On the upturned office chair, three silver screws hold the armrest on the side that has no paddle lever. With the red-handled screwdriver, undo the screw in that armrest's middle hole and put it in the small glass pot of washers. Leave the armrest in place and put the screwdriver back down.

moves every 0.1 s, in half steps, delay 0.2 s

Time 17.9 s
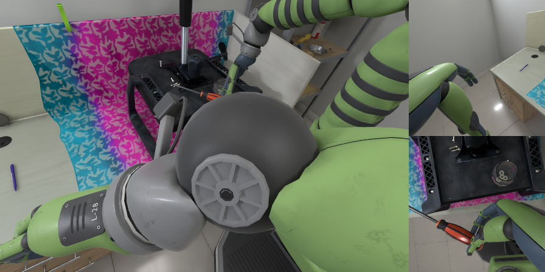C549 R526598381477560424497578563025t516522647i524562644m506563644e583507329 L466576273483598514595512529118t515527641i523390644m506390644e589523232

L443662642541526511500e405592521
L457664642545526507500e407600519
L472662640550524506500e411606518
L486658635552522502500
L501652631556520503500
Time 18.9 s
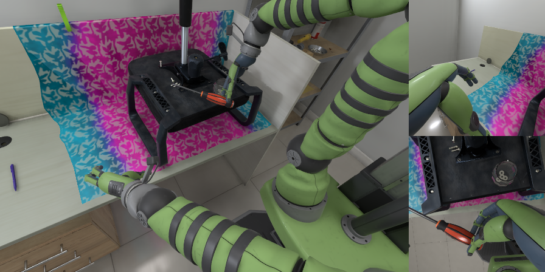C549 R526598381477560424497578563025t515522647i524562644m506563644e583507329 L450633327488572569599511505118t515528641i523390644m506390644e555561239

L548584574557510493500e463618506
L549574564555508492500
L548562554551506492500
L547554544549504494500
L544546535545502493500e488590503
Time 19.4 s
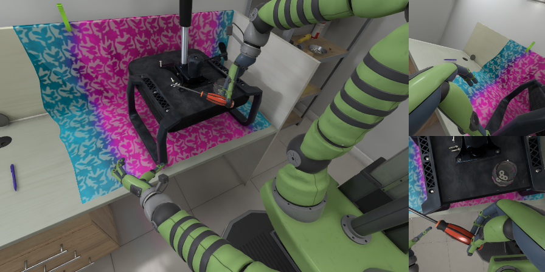C549 R526598380477560424497578563025t515522647i524562644m506563644e583507329 L458650345496542591600506501118t515528641i523390644m506390644e547583240

L541538527541502495500e491580507
L538530523535502494500e496568504
L532524516531500496500e498558504
L527518511527500495500e498552504
L521514507521500496500e498540502
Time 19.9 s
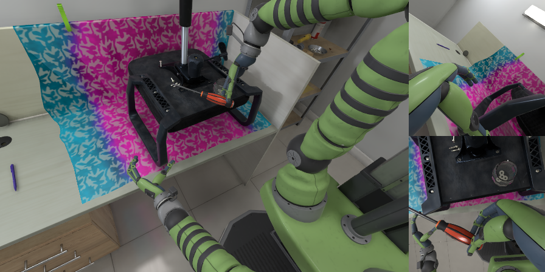C549 R526598381477560424497578563025t515522647i524562644m506563644e583507329 L466658353499514599600502500118t515528641i523390644m506390644e544599241

L515508506514500498500
L512504503508500499500
Rt505537496m499486493
hold
L504498500502500500500
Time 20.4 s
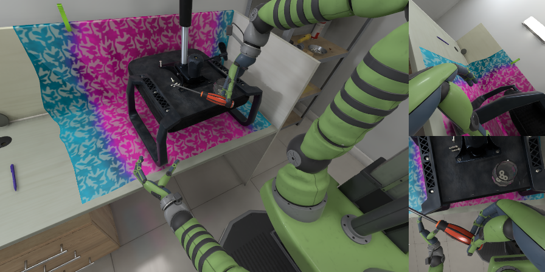C549 R526598380477560424497578563025t515522647i524562644m506563644e583507329 L469660355499501600600500501118t515528641i523390644m506390644e544606241

hold
hold
L502498498
hold
hold
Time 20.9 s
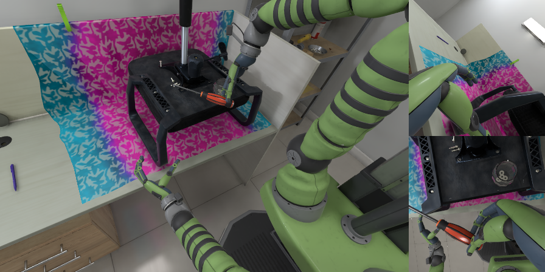C549 R526598380477560424497578563025t516522647i524562644m506563643e583507329 L470660355499500600600500501118t515528641i523390644m506390644e544607241

L504496496
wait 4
L503498512t500496501i500504500m500504500
L503498525t500491502i500510500m500510500
L504498537t500488502i500512500m500512500
L503498541t500490503i500512500m500512500
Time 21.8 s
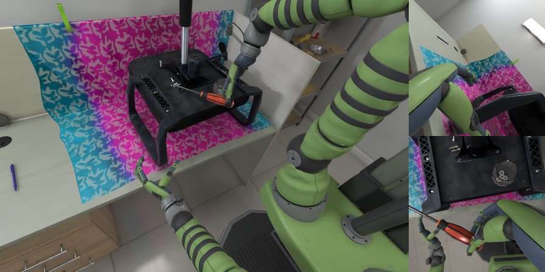C549 R526598380477560424497578563025t516522647i524562644m506563643e583507329 L470660355499500600600500501117t515525642i523393644m506392644e544607241

L503498541t500489500i500512500m500512500
Rt503537496 L501496540i500512500m500512500
L503498543t500494499i500505500m500505500
L503498543t500495501i500505500m500505500
L503498543t500493498
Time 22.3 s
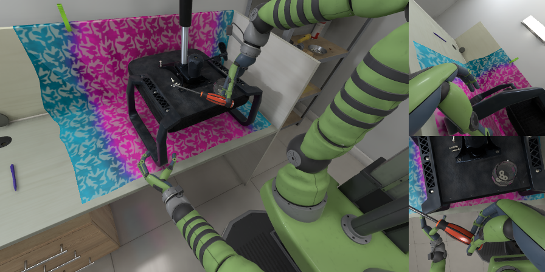C549 R526598381477560424497578563025t516522647i524562644m506563643e583507329 L470660362500500600600500500082t515508644i523412644m506411644e545609246

L503496541t500501501m500502500
L504498539t500489503i499511499m500507499
L504498535t500502498i500501500m500501500
L503496525t500500498
Lt500496501i500504500m500502500
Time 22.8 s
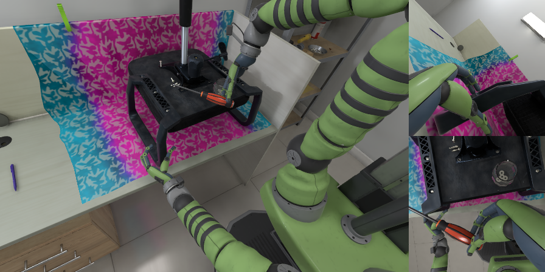C549 R526598381477560424497578563025t515522647i524562644m506563643e583507329 L470660371500500600600500500065t515501647i522422643m506419643e546612255

Lt500499500i500498500m500499500
Lt500498500i500502500m500501500
L502498500t500488502i500507499m500504499
Lt501473504i499518497m500509498
L502498500t501466503i498520495m500511498
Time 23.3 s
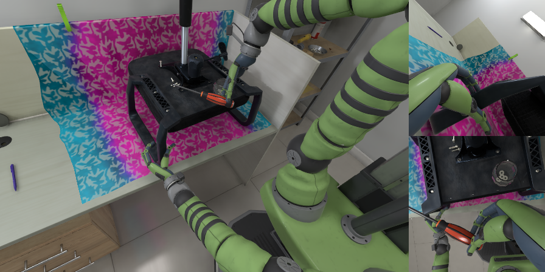C549 R526598380477560424497578563025t515522647i524562644m506563643e583507329 L470660373499500600600500501068t515502645i523420644m506418644e547612256

Lt501471501i499512496
Lt501468498i499513496m500512498
Lt501471497i499514496m500512498
Lt500473498i499517496m500510499
R502498498 Li499518495
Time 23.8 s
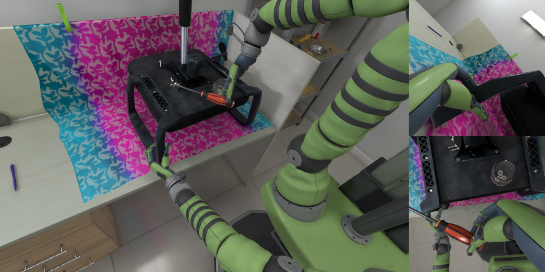C549 R527598381477560424497578563025t515522647i524562644m506563643e583507329 L471660374499500600600500501027t516479649i522438640m506436640e547612256

hold
Lt501475497i498518494
hold
hold
hold
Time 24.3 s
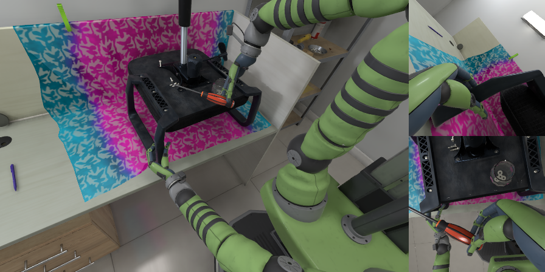C549 R527598381477560424497578563025t515522647i524562644m506563643e583507329 L471660374499500600600500501024t516479649i522439641m506441641e547612256

hold
hold
hold
hold
hold
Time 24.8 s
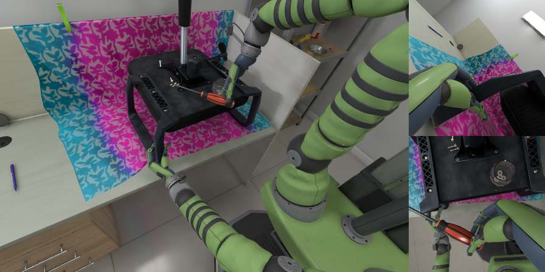C549 R527598381477560424497578563025t515522647i524562644m506563643e583507329 L471660374499500600600500501025t516480648i522439641m506441641e547612256

hold
hold
hold
hold
hold
hold
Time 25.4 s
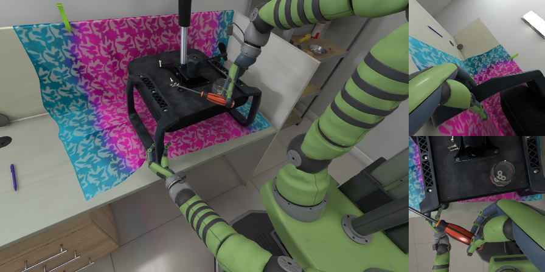C549 R527598381477560424497578563025t515522647i524562644m506563643e583507329 L471660374499500600600500501025t516480648i522439641m506441641e547612256

hold
hold
hold
hold
hold
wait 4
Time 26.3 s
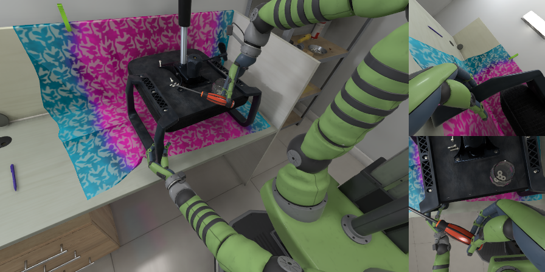C549 R527598381477560424497578563025t515522647i524562644m506563643e583507329 L471660374499500600600500501024t516480648i522439641m506441641e547612256

hold
hold
hold
R502498498
hold
Lt502472498i498518493
Rt503537497i496478491m500487495
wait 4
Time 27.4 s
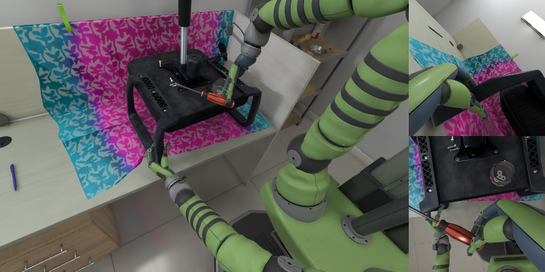C549 R527598380477560424497578563025t514522647i522562644m506563644e583507329 L471660374499500600600500501022t516478649i521439641m506441641e547612256

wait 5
L499496494
L501496492500500500500
L505496489500498500500
L514496486
L520496480500496500500
